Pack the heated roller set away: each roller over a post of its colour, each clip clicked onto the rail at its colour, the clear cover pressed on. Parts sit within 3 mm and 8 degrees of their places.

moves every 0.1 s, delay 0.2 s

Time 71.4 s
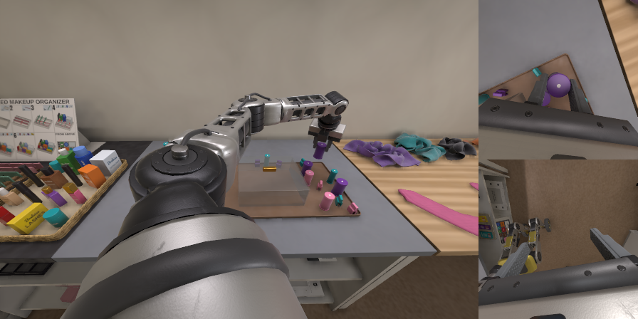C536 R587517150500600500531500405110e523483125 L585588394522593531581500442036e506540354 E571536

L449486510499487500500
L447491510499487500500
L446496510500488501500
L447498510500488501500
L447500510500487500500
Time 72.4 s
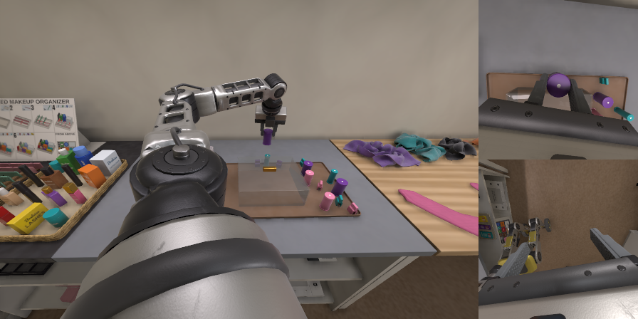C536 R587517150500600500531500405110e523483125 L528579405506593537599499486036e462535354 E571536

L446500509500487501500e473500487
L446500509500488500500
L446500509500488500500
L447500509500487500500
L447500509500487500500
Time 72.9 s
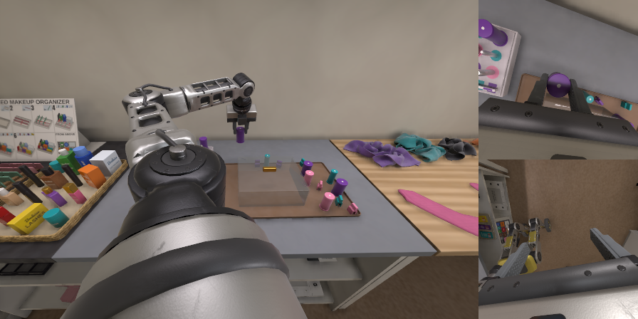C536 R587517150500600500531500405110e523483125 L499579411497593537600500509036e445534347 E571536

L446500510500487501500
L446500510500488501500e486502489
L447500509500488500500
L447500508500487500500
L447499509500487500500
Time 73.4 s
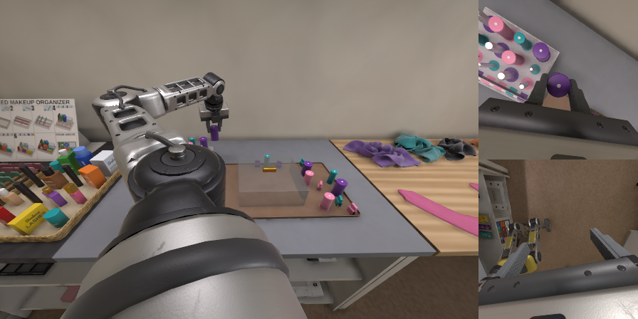C536 R587518150500600500531500405110e523483125 L470580416488593535594500533036e435533339 E571536

L447499509500488500500
L446500509501488501500
L447500509501487501500
L448499509500487500500
L450500508500488500500
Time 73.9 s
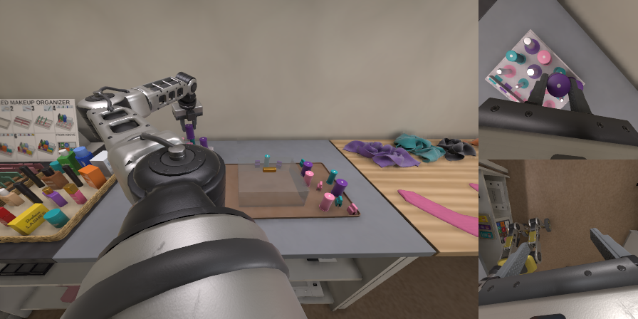C536 R587518150500600500531500405110e523483125 L441580422480593532584500554036e431533335 E571536

L454501507500490501500
L465504506501492501500
L478506504501494500500
L490504502
hold
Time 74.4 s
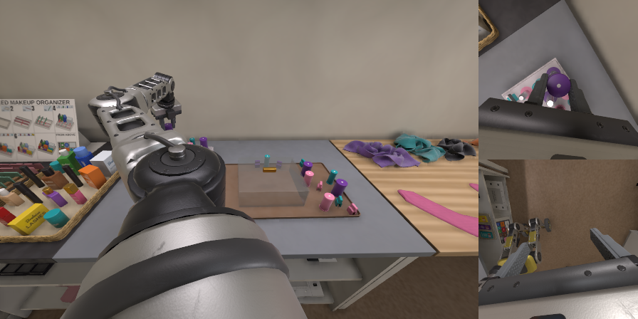C536 R587518150500600500531500405110e523483125 L418581426474593527573500569036e434533338 E571536

hold
hold
hold
L501508500
L501516500
L501520500
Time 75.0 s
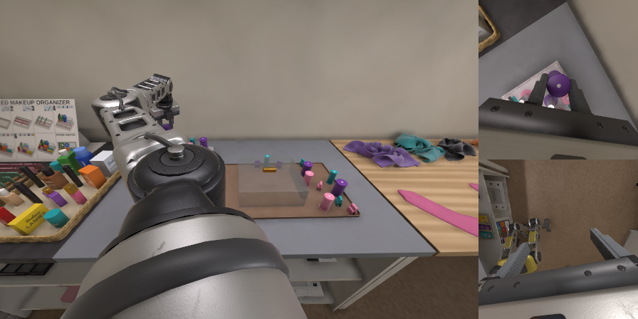C536 R587518150500600500531500405110e523483125 L416582426474593527571500571036e435534339 E571536

L500520500
L500522500
L501524500
L501520500
L500514500499500500500
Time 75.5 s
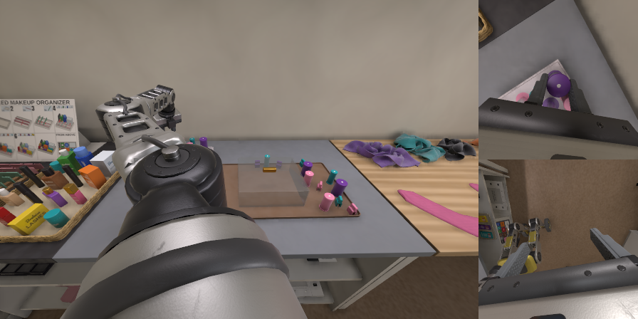C536 R587518150500600500531500405110e523483125 L416591426474593527571500571036e435538339 E571536

L500508500
L500505500500500500510
L500502500500500500508
hold
hold
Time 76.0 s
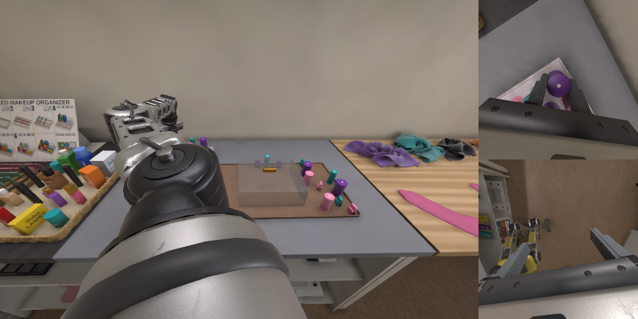C536 R587518150500600500531500405110e523483125 L416600426473593526571500571046e436540340 E571536

hold
hold
L500488500
L503476499500500500508
L514470496499500499500
L527470493499500498500
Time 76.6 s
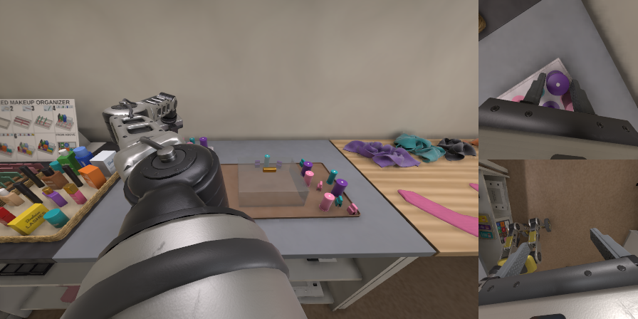C536 R587518150500600500531500405110e523483125 L416596426474593526571500571044e436540340 E571536

L541477490498500498500
L550485488497500498500
L554492488497500497500
L555496487497500497500e504503504
L555498487497500497500
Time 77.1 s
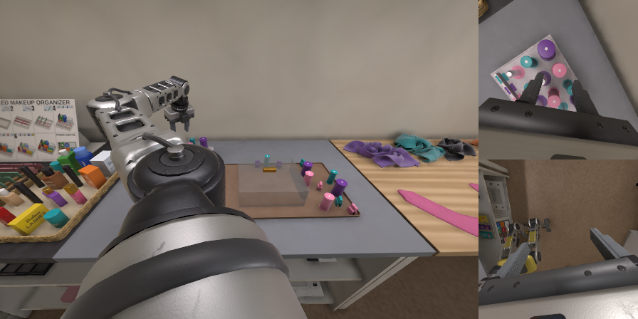C536 R587518150500600500531500405110e523483125 L436584421477594523571500570052e433534338 E571536

L555499487497500497500
L555500487497500497500
L555501487497500497500
L555501487497500497500
L555501487498500497500
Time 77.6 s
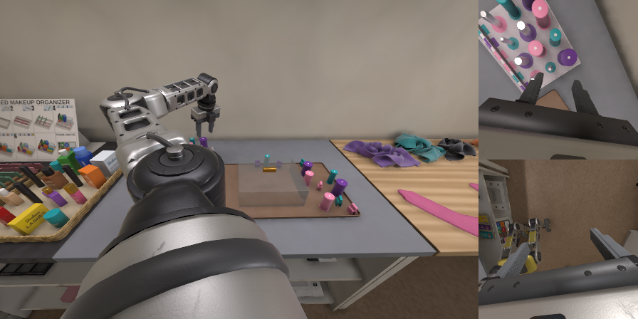C536 R587518150500600500531500405110e523483125 L462583414481596519571500570052e437534341 E571536

L555500487498500497500
L555500487497500497500
L555501487497500497500
L554501487497500498500
L554500487497500497500
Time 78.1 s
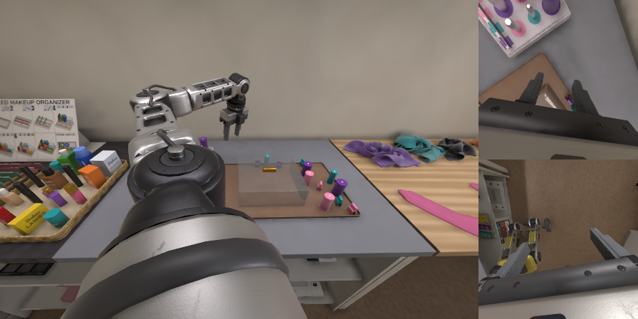C536 R587518150500600500531500405110e523483125 L495583406486598514571500571052e448534349 E571536

L554500487498500497500
L554500487498500497500
L555500487497500497500
L555500487497500497500
L554500487498500497500
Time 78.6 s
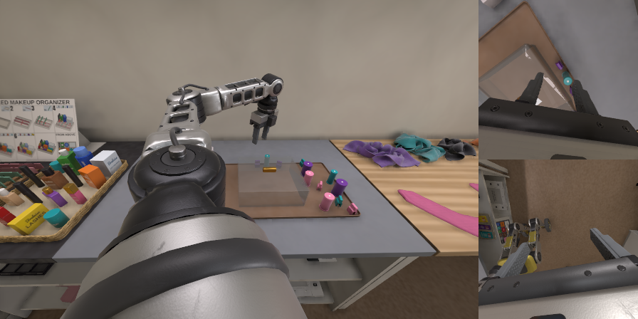C536 R587518150500600500531500405110e523483125 L525583398491599509571500571052e466535356 E571536

L554501488498501497500
L555502488498501497500e545500500
L554508487498500498500e546500497
L551513488498500498500e544502493
L544523490498500497500
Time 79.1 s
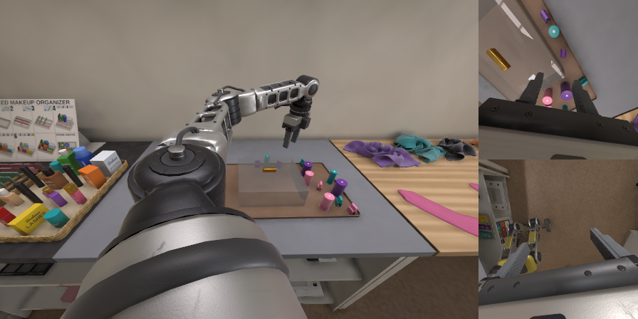C536 R587518150500600500531500405110e523483125 L555584391496600504571500570052e490537357 E571536

L535529492498500497500
L522529494
L511522497499500498500
L504512499
hold
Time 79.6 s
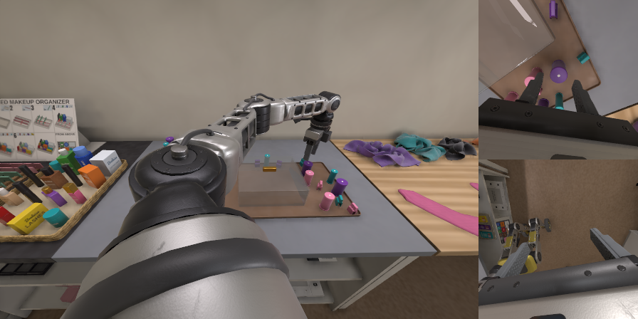C536 R587517150500600500531500405110e523483125 L573596386499600500571501570052e509540353 E571536

L500500500
hold
L499502501
L500510500
L500518500
L500520500
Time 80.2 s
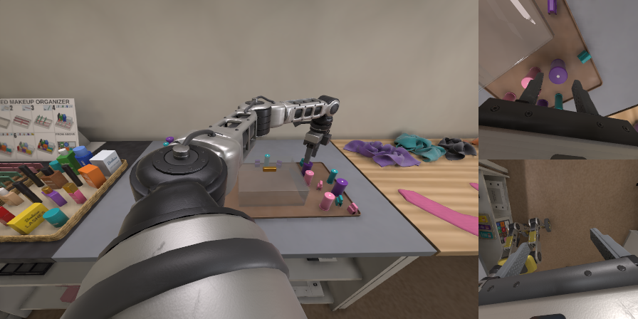C536 R587517150500600500531500405110e523483125 L574598386500600500571500571052e510541353 E571536

L500518500
L500514500
L500509500
hold
hold
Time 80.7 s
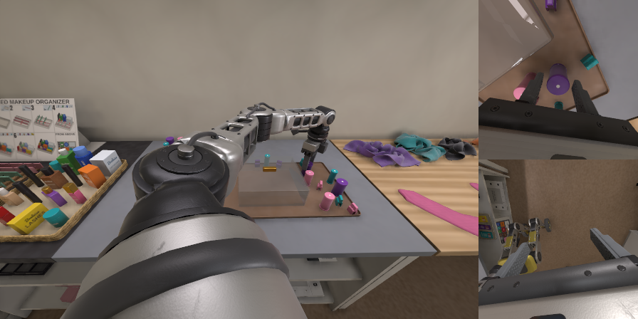C536 R587517150500600500531500405110e523483125 L574608386500600500571500571052e511545352 E571536

L500500500500500500460
L500500500500500500460
L500500500500500500460
L500500500500500500490
L500500500500500500490
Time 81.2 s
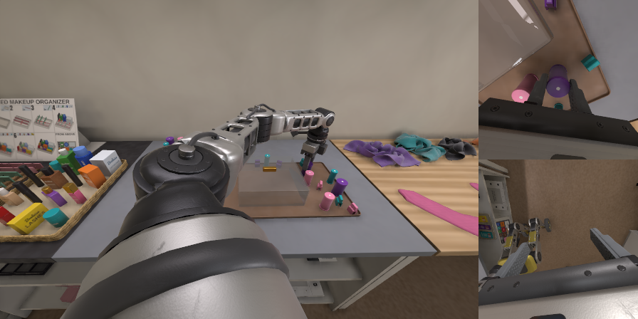C536 R587517150500600500531500405110e523483125 L574609386500600500571500571037e511546352 E571536

L500500500500500500490
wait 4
L500488500
L499475500
L494462501
L488455502e486479507
L477455504
L466460506
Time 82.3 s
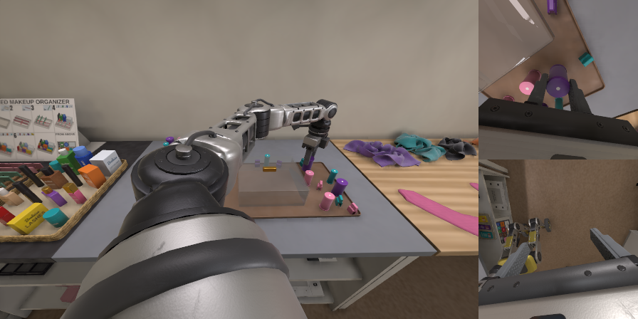C536 R587517150500600500531500405110e523483125 L573599386500600500571500570036e509542353 E571536

L457468508
L452475508
L448483509
L446490509
L446495509
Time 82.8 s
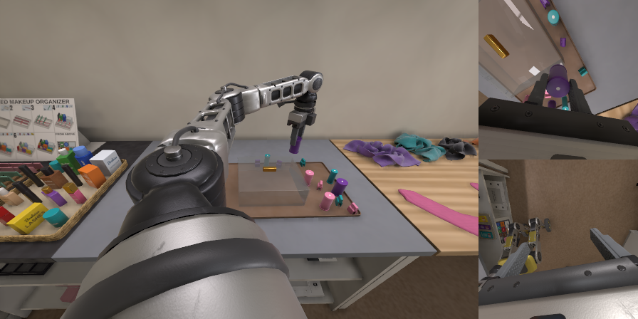C536 R587517150500600500531500405110e523483125 L557580389500600500571500571036e490535357 E571536

L446498509
L446499510
L445499510
L445500510
L446500509
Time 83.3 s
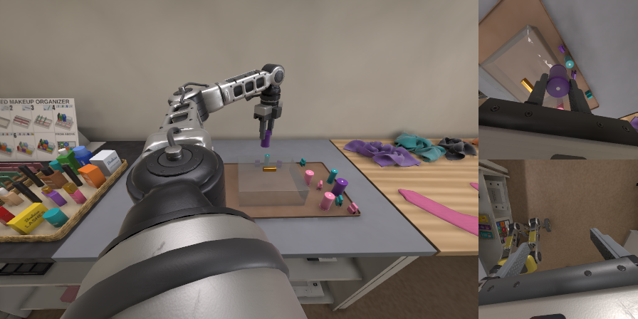C536 R587517150500600500531500405110e523483125 L524576395500600500571500571036e465535355 E571536

L446500509
L445500510e472502486
L445500510e474505486
L446500509
L446501509
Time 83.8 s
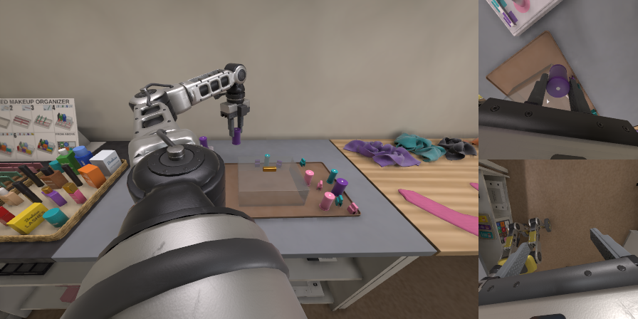C536 R587517150500600500531500405110e523483125 L494576401500600500571500570036e447534348 E571536

L445501510
L445501510
L445502510
L446503509
L447503509
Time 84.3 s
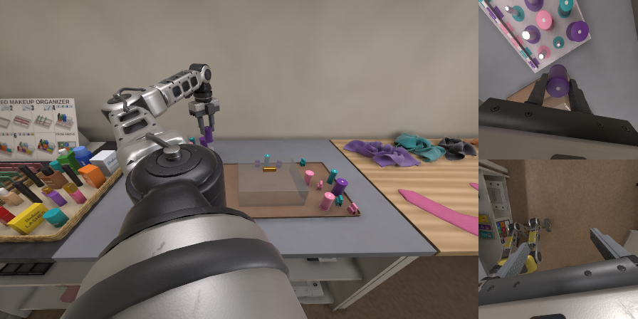C536 R587517150500600500531500405110e523483125 L465577406501600500571500570036e437535341 E571536

L448505509
L453506509
L464507507
L477507504
L489505502
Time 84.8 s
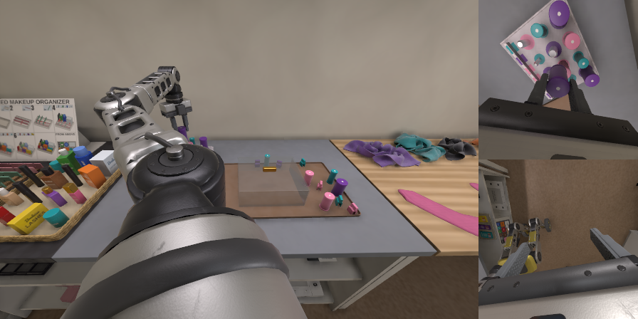C536 R587517150500600500531500405110e523483125 L439579411501600500571500571036e436534340 E571536

hold
hold
hold
L500508501
L500516501
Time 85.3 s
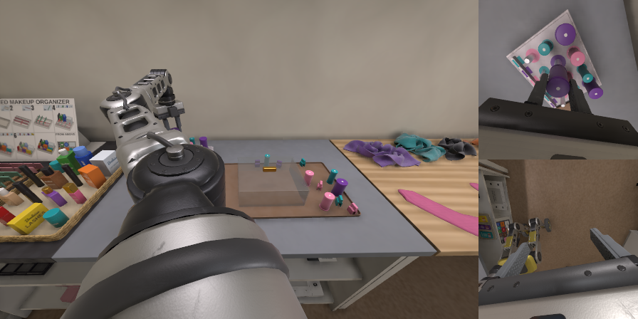C536 R587517150500600500531500405110e523483125 L430581413500600500571500570036e437534341 E571536

L500519501
L500520500
L500523500
L501524500
L500520500
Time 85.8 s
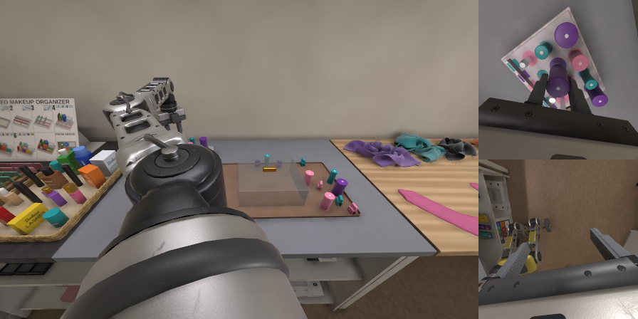C536 R587517150500600500531500405110e523483125 L430589413500600500571500571036e437537342 E571536

L500514500
L500508500
L500504500500500500510
L500502500500501500508
hold
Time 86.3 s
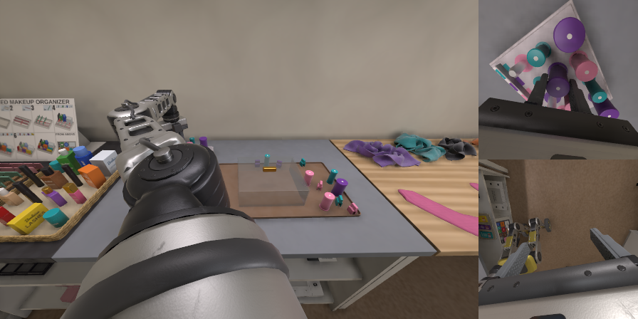C536 R587517150500600500531500405110e523483125 L430599413500600500571500571036e438541341 E571536

L500500500500500500500
hold
hold
L500489500
L502477499
L511468497500499500500
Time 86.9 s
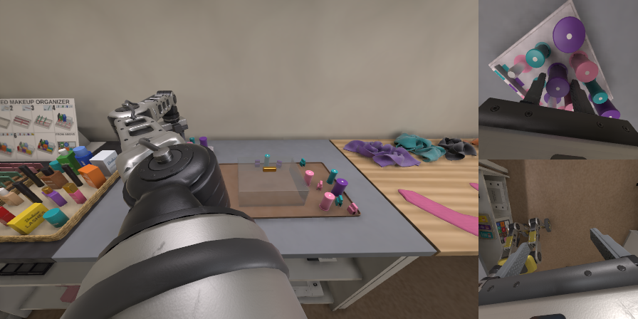C536 R587517150500600500531500405110e523483125 L430599413500600500571500570044e438541342 E571536

L522466493500498500503
L536474490500497500500
L546484487500497500500
L551493485500497500500
L552497484
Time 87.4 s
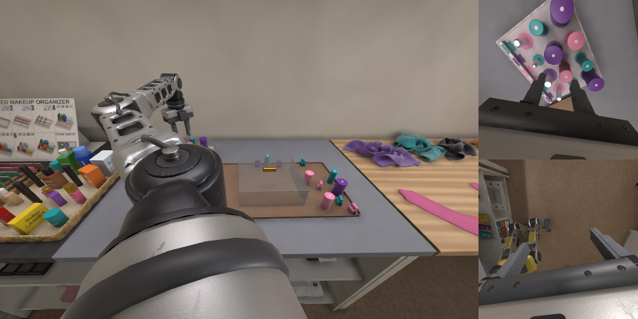C536 R587517150500600500531500405110e523483125 L442584410500600500569500572044e434536339 E571536

L553500485499498499500e504506503
L554501485499497499500
L553500485500497500500
L552500485500497500500
L552500485
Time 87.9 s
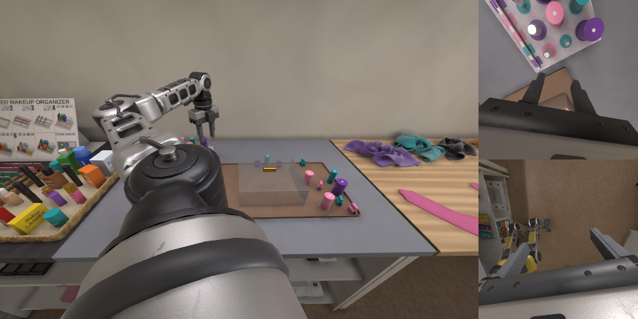C536 R587517150500600500531500405110e523483125 L470582401500600500565500576047e434538338 E571536

L552501485499498499500
L552500485500497499500
L553500485500497500500
L553500485500497500500
L552500485
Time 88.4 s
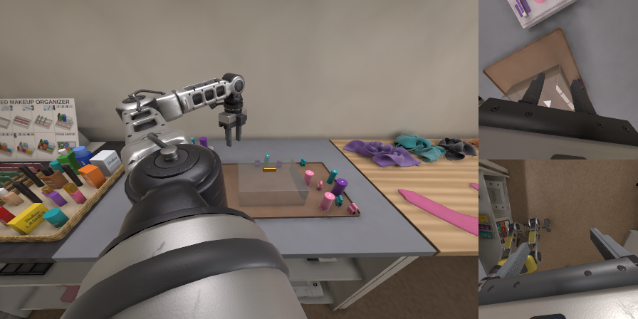C536 R587517150500600500531500405110e523483125 L498582392500600500561500579047e442537345 E571536

L551501485500498499500
L551502485500497499500
L552503485500497500500
L552504485500497500500
L551506485
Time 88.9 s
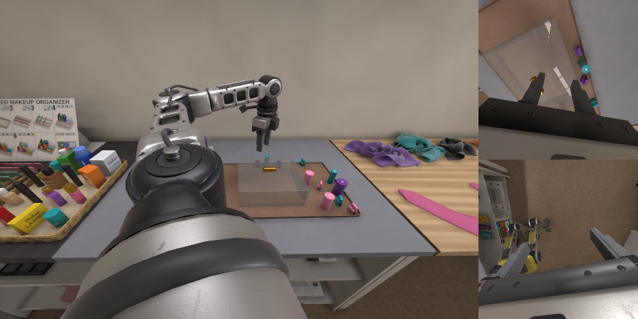C536 R587517150500600500531500405110e523483125 L527583384500600500557500582047e459535353 E571536

L551508486500498499500
Re499500500 L551511486500497499500e543498504
L549515486500497500500
L545518487500498500500
L538523489500498500500
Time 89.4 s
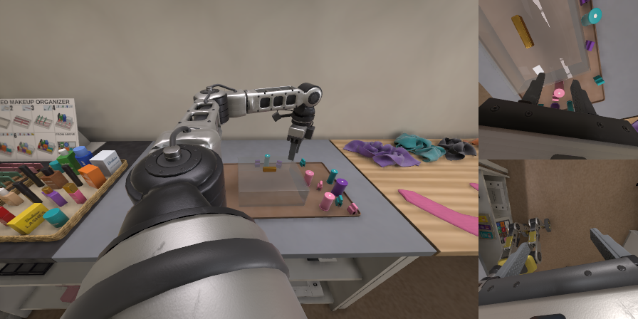C536 R587517150500600500531500405110e523483125 L554588375500600500553500585047e482535358 E571536

L526522492500498499500
L515518495
L507510499
L502504500
hold
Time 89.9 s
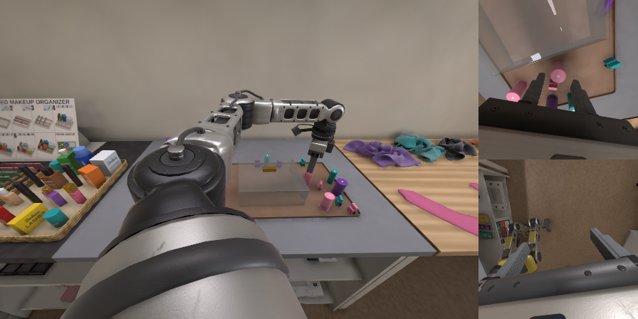C536 R587517150500600500531500405110e523483125 L570598370500600499551501586047e499538356 E571536

hold
hold
hold
L500509500
L500518500
L500521500
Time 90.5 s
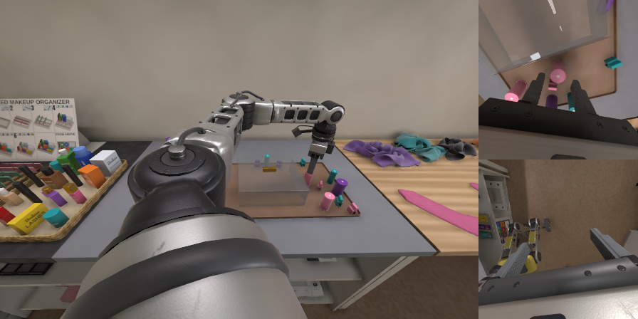C536 R587517150500600500531500405110e523483125 L570599370500600500551500586047e499538356 E571536

L500519500
L500514500
L500508500
L500504500
hold
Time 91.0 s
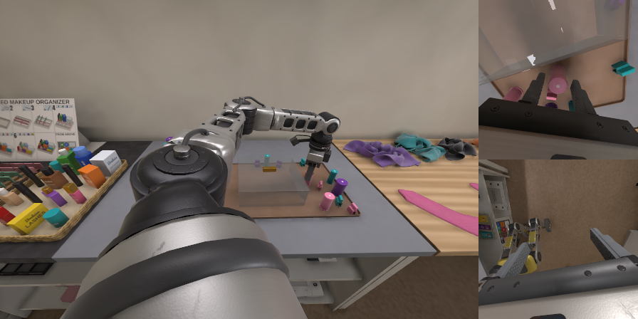C536 R587517150500600500531500405110e523483125 L570608370500600500551500586047e500542355 E571536

hold
L500499500501499500460
L500499500501499500460
L500500500500500500469
hold
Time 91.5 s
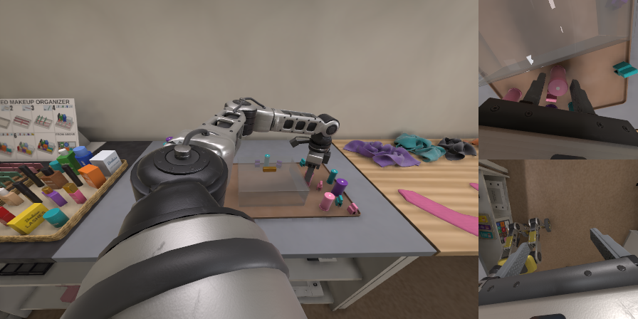C536 R587517150500600500531500405110e523483125 L570609370500600500550500587031e500542355 E571536

hold
hold
L500488500
L500474500e497490501
L498461500e495485502
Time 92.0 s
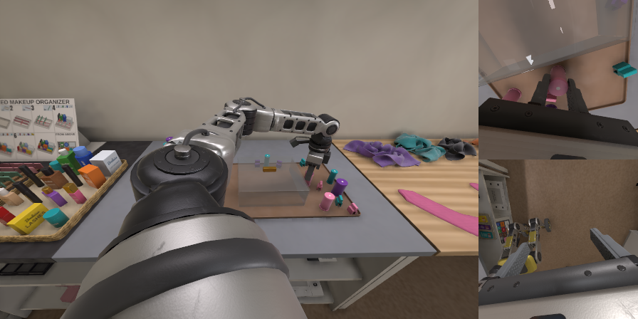C536 R587517150500600500531500405110e523483125 L570609370500600500550500587030e500542355 E571536

L494454501e493484503
L484452503
L474454505
L462464507
L454475508
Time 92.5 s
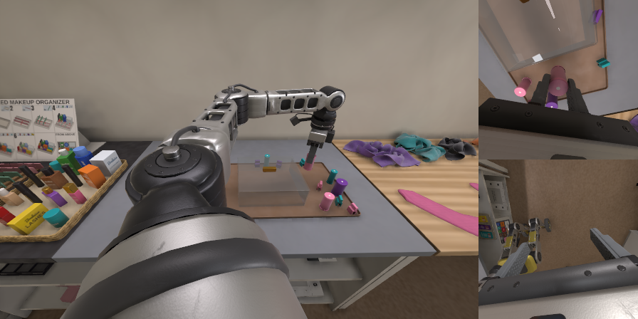C536 R587517150500600500531500405110e523483125 L566588371500600500550499586030e495535357 E571536

L448487509
L446495510
L445499510
L445500510
L445501510
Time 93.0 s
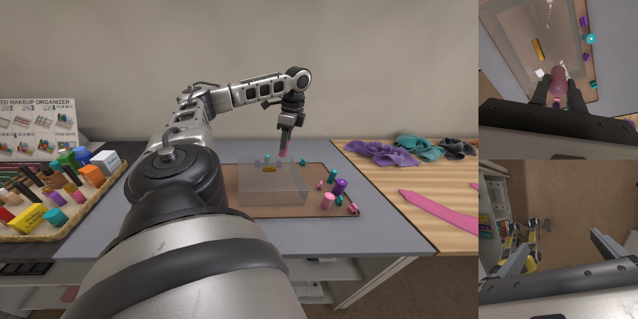C536 R587517150500600500531500405110e523483125 L539576377501600500550499586030e473534357 E571536

L445500510e459507483
Re500501501 L445500510e462509482
L445500510e466507481
L446500510e467505479
L445501510e470498479
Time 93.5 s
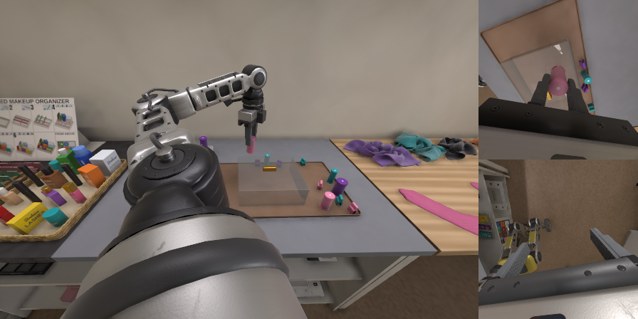C536 R587517150500600500531500405110e523483125 L509576382501600500550499586030e449537349 E571536

L445500510e470489477
L445499510e474490478
L445500510e479493478
L445500510e481490479
L445500510e484489481
